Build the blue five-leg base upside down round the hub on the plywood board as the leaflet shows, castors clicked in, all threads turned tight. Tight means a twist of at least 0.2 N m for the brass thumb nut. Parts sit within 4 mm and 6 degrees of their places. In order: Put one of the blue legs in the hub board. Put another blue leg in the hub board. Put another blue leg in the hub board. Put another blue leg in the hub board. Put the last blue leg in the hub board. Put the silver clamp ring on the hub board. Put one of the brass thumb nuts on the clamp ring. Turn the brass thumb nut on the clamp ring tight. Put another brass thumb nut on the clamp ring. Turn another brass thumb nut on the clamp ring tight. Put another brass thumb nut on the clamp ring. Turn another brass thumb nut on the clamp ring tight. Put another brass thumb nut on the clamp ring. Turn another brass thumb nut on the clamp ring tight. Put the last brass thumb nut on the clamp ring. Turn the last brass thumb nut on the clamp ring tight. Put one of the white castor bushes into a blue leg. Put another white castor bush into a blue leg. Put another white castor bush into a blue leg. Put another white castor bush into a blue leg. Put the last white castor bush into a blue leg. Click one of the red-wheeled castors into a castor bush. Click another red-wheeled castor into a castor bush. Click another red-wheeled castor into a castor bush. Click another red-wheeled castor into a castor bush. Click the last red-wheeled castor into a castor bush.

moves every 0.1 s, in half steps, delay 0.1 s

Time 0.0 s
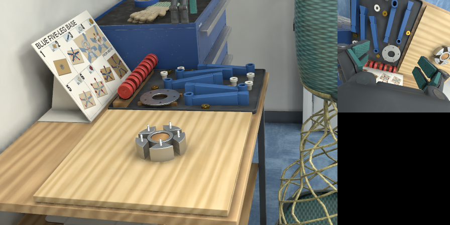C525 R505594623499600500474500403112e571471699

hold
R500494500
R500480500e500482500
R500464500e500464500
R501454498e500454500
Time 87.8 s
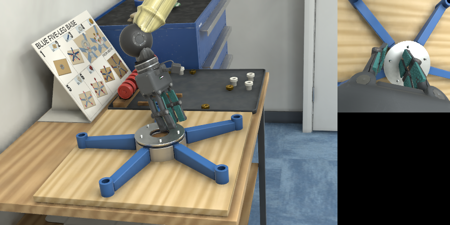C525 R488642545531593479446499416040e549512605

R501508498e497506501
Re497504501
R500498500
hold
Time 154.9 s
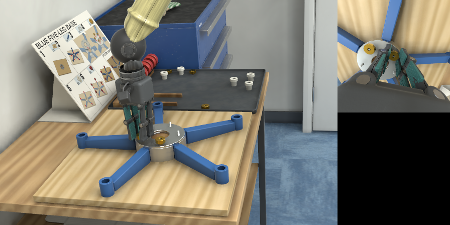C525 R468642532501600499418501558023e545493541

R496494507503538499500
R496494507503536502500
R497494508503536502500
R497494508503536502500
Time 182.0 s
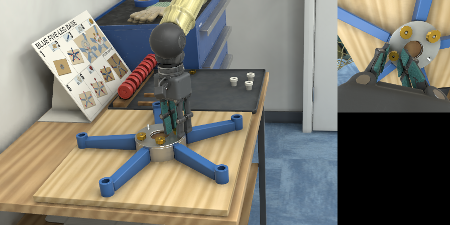C525 R492641534500600500427500568031e552529622

hold
hold
R500500500500514500500
R500500500500552500500e500490496
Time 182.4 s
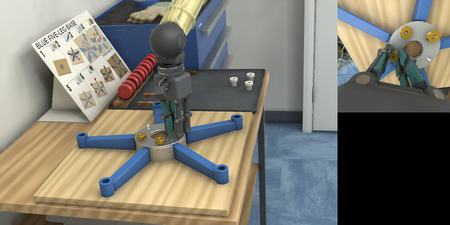C525 R492641534500600500427500568023e552529622

R500500500500586500500
R500500500502600501500e500478486
R500500500503602499500
R500500500503602499500e499474483
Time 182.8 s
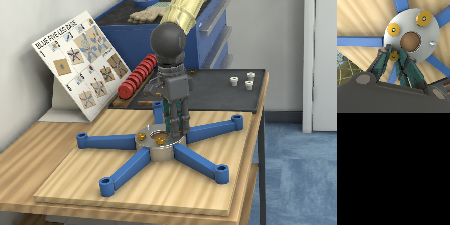C525 R492641534500600500473500596022e552525620

R500500500503602499500
R500500500502604501500e499470478
R500500500503606499500
R500500500503606499500e498468473
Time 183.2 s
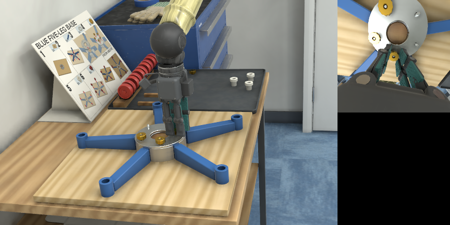C525 R492641534500600499547501588022e552519616

R500500500503608499500
R500500500503608499500e499462464
R500500500503608499500
R500500500501608498500e500462460
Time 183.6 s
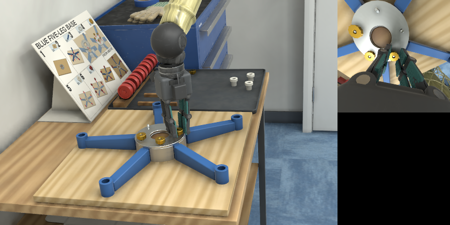C525 R492641534499600499596501527022e551512609

R500498500501608498500
R500498500501610498500e499460450
R500498500504614498500
R499498502503616499500e499456438
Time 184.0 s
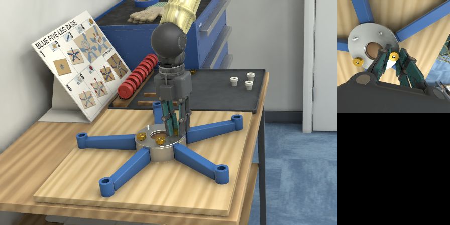C525 R492641533499600499585500448022e552503600

R499498502503618499500
R499498502500618500500
R499498502503618499500e505458421
R499498502503618499500
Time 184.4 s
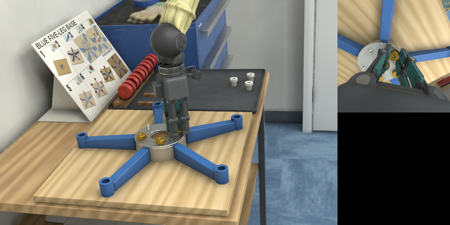C525 R492642533500600499515499401022e551494586

R498498503503618499500
R498496503503618499500e505466409
R498496503504618500500
R498496503504618500500e508474405
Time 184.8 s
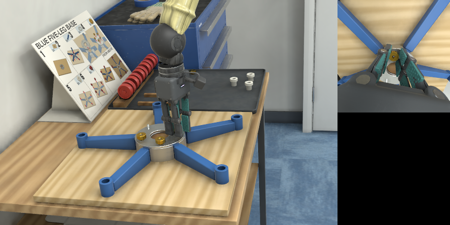C525 R492642533501600498433499426022e552487569

R498496503504618500500
R497496505504618500500
R497496505504618500500e509490411
R497496505503618499500
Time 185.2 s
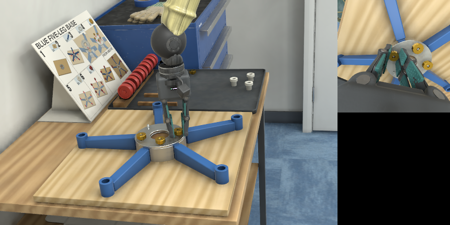C525 R492642533500600499400500506022e553483550

R497494505503618499500
R497494505503618499500
R495494504504586500500
R497494505504540500500
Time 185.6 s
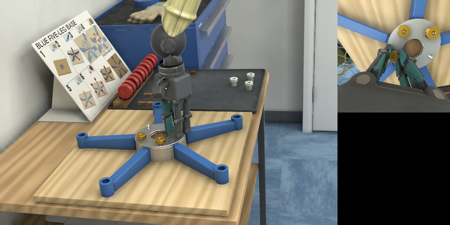C525 R493642533500600498441502581022e555482534

hold
hold
R500500500500500500500
hold
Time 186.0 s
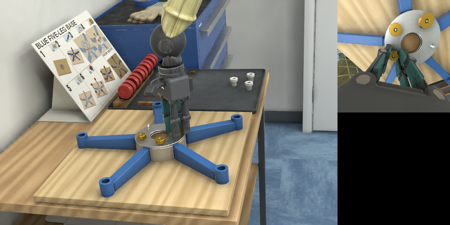C525 R493642533501600499457501590022e555483528

hold
hold
R500500500500500500500
hold
hold
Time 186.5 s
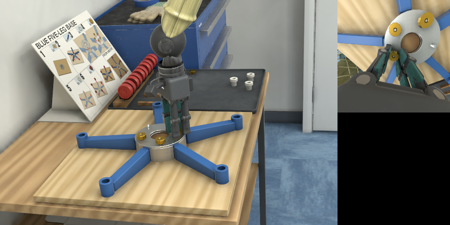C525 R493642533501600499458501591022e555483528

hold
R500500500500498500510
R500500500500498500509
hold
hold
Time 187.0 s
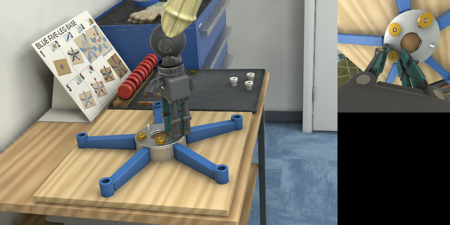C525 R492642533501600499458501591032e555483528

R501500498500498500500
R500498500502462501500
R498496503502414501500
R500496504500388500500e492494580
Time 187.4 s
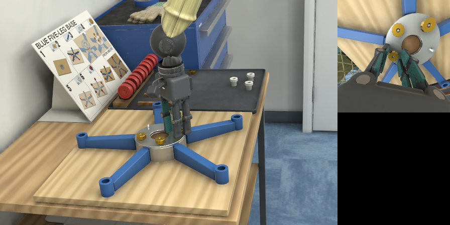C525 R492642533500600500440500580032e555483530

R501498503498382499500
R500500500498382499500
R499500497500382500500
R501500498500384500500e493512583
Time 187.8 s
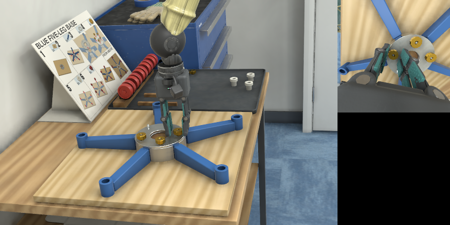C525 R492642534500600500400500505032e554482546

R502502501500384500500
R501502503498382499500
R499500497498382499500e493526590
R500500496500384500500
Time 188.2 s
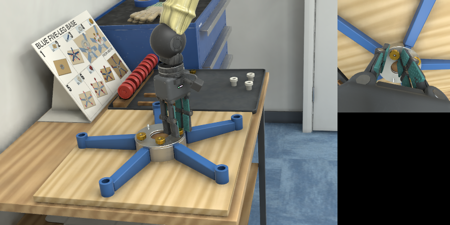C525 R492642534500600500434500425032e552485564

R501500498500384500500e495534587
R503500499498382499500
R500500500498382499500
R500502500500384500500e496544573
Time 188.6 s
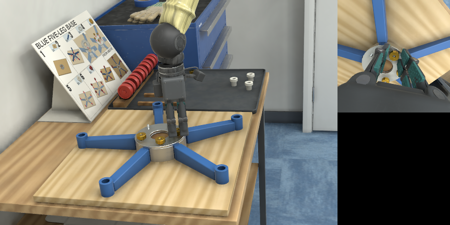C525 R492641534500600500516500401032e552493583

R501500498500384500500
R503500499498384499500
R501500498498386499500e499546561
R501502498499388502500
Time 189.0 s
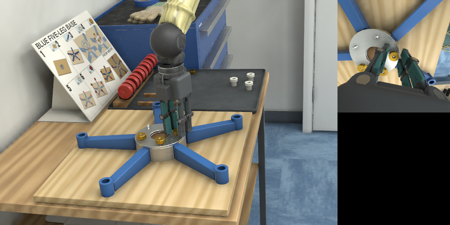C525 R492641534500600500586500449032e551502598

R501502498499390502500e499542547
R501500498498392499500
R500500500498394499500e500540538
R500502500500394500500
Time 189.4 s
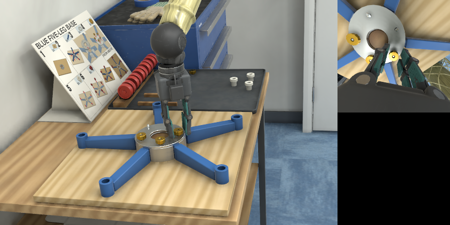C525 R492641534500600500596500528032e551511608

R501500498500394500500e501536532
R501500498499394502500
R500500500497394501500e502532527
R501500498498396499500e499532523
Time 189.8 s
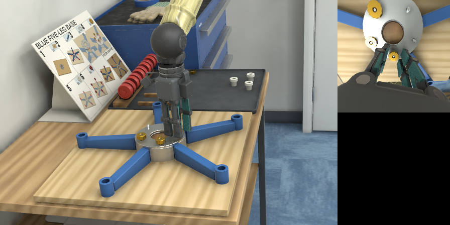C525 R492641534500600500547500588032e551519615

R499500497500398500500
R500500500500398500500e501526517
R500500500499398502500
R500500500497398501500e503526518
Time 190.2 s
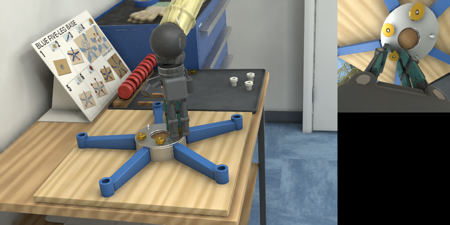C525 R492641534500600500472500596032e551525619

R501500498498406499500
R501502498500444500500
hold
R500498500500498500500
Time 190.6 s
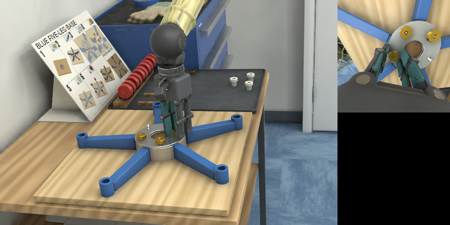C525 R492642534500600500427500568032e552528622

R500498500e499506502
Re499506502
hold
R501500498500500500469
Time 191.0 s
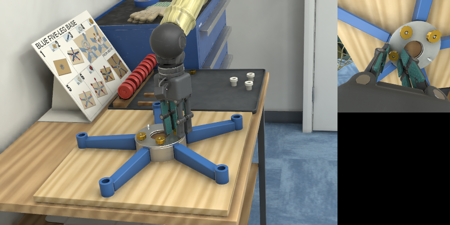C525 R492641534500600500427500568032e552529622

hold
R500500500
hold
R501500498500510500500
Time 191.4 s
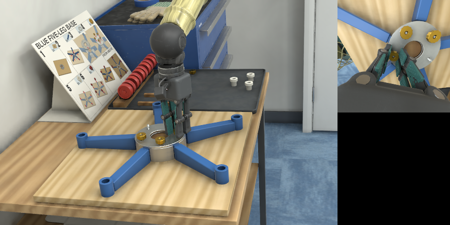C525 R492641534500600500427500568022e552529622

R500500500500548500500e500488493
R500500500500586500500e501482491
R500500500503602499500e499480487
R500500500503604499500
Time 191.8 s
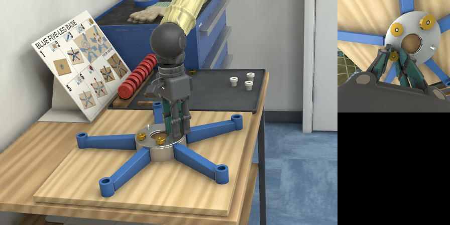C525 R492641534500600499462501593022e552527621

R500500500503604499500e498472480
R500500500503604499500
R500500500503606499500e498470477
R500500500503606499500
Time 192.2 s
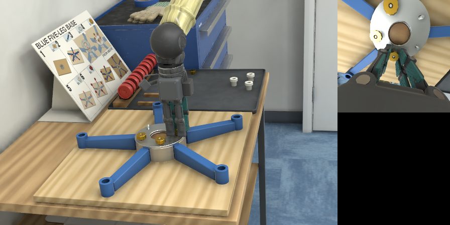C525 R492642534500600499539501592022e551521617

R500500500503604499500e500468474
R500500500503604499500
R500500500503604499500e499466468
R500500500503604499500
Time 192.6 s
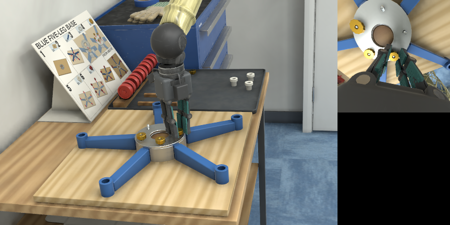C525 R492642534500600499593501538022e551515612

R500500500503604499500e498462461
R500500500501606498500
R500500500501606498500e500460455
R499500502503604499500
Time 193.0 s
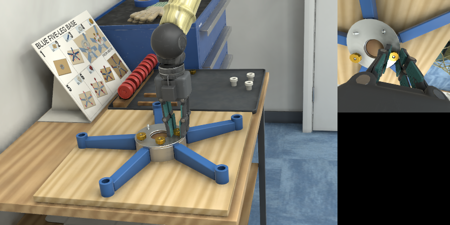C525 R492642533500600499592500461022e551507604

R499500502503604499500e501460446
R499498502503604499500
R499498502503606499500
R499498502503606499500e500460432
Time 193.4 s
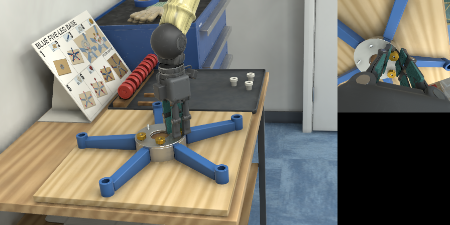C525 R492642533500600499538499407022e551498593

R499498502503604499500
R498498503502604501500
R498498503503604499500e505466421
R498498503503604499500
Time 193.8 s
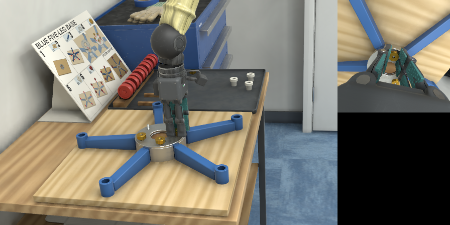C525 R492642533500600499461499408022e551490578

R498498503503604499500e506472419
R498498503504606500500e506476419
R498496503504606500500
R498496503503602499500
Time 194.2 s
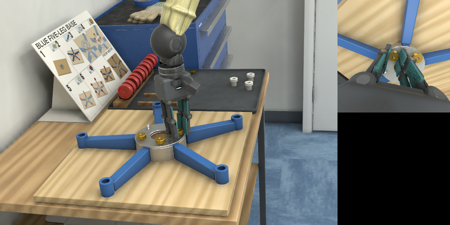C525 R492642533500600499407500463022e552485563

R497496505503590499500
R497496505504576500500
R497496505504564500500e506494449
R495496504502552501500
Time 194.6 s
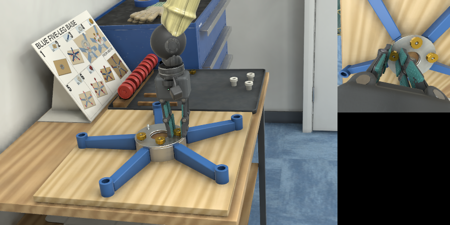C525 R492642533501600499403501525022e553483548

R497496505502544501500
R495496504502538501500
R495496504502528501500
R495496504502518501500
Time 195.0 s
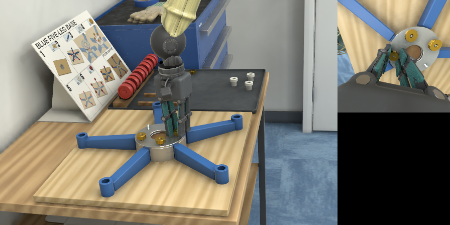C525 R493642533501600499415501553023e554483542

R495496504501514503500
R495496504501512503500
R495496504502510501500
R495496504502514501500
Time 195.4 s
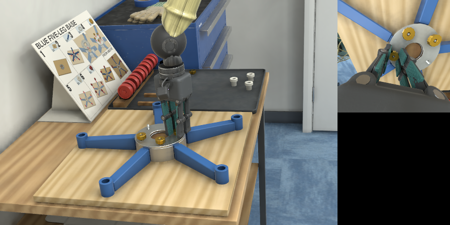C525 R493642533500600499421501561022e554482540

R495496504502522501500
R495496504502528501500
R495496504502524501500
R495496504502518501500
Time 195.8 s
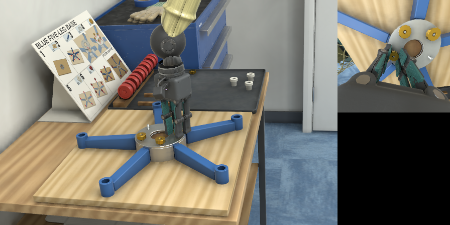C525 R493642533501600499432501573022e554482537

R497496505501514503500
R500500500500494500500
hold
hold
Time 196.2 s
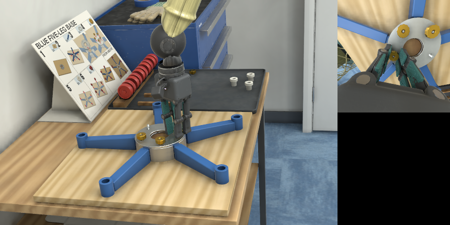C525 R493642533501600499433501575022e554482535

hold
hold
R499500502500498500516
hold
R500500500
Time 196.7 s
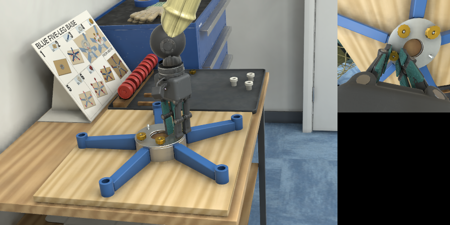C525 R492642533501600499433501574024e554483535

R501500498500500500500
R503488499
R501470503
R499458521
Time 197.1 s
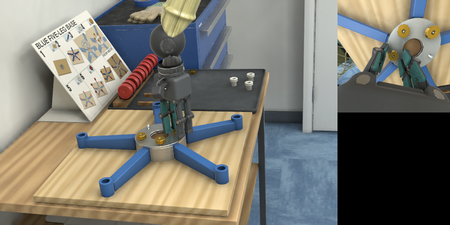C525 R492642533501600499433501574038e555482535

R500458549
R497464581500504500500e516478557
R497474607500512500500e512484571
R497482621500518500500e507492571
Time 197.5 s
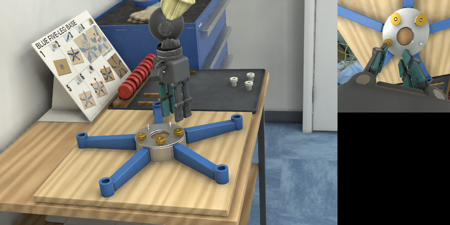C525 R492633543501600499434501575038e559476542

R497488625500524500500e503498566
R495492624502526501500e501502562
R497496625503528499500e499506561
R498498627501528498500
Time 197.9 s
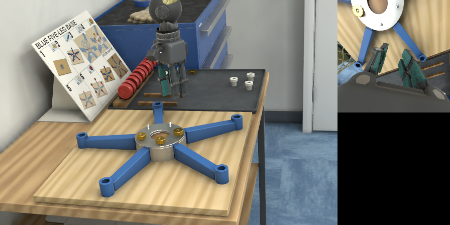C525 R491630570500600499447501585038e561476558

R495500627502528501500
R497504625502528501500
R495504624502528501500
R497506625503528499500e493524560
